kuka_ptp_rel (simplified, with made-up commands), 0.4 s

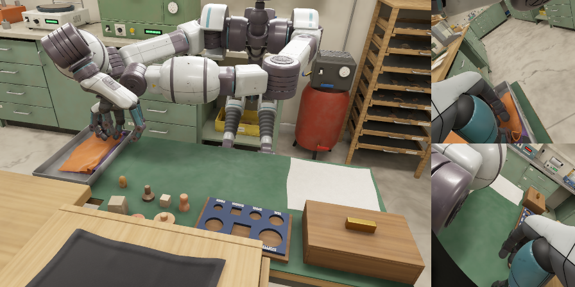R joints 111 47 -49 76 101 -99 -56, 813 -332 152, -1 -8 -100, 7 99 -8, 44, tips 21 26 153, 30 90 155, 5 90 154. L joints 124 -11 -91 71 95 -50 -13, 639 -467 29, 1 -4 -100, 4 100 -4, 12, tips 22 -42 153, 30 -74 154, 6 -74 154. Torso joints 272. Camera 1501 22 576, -84 -11 -53, -15 99 3

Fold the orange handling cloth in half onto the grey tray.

R: GRIP(43.7)
L: PTP_REL {A1 0.15, A2 -0.39, A3 -0.23, A4 -1.37, A5 1.07, A6 0.10, A7 -1.29}
L: GRIP(12.8)
L: SET_thumb({thumb_x -1.1, thumb_y 0.8, thumb_z -1.0})
